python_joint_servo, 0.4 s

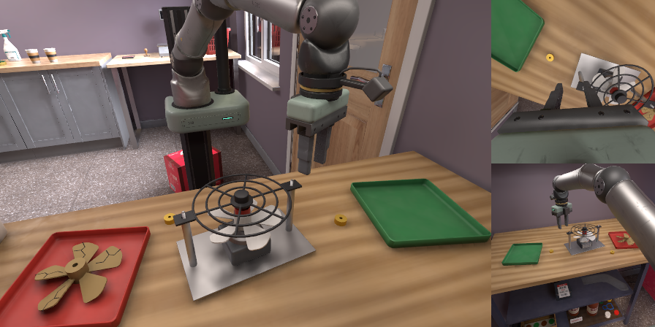R joints -10 56 6 47 -5 77 -15, 719 154 1022, 0 0 -100, 50 -87 0, 40. Torso joints 561. Base. Camera 1082 -63 1258, -84 22 -50, 27 96 -3
arm.servo_j([-0.183, 0.986, 0.103, 0.817, -0.090, 1.343, -0.264])
arm.gripper.move(0.040)
torso.move(0.561)
base.move(0.000, 0.000, 0.000)

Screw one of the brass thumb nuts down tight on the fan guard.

arm.servo_j([-0.270, 1.101, 0.139, 0.739, -0.128, 1.311, -0.385])
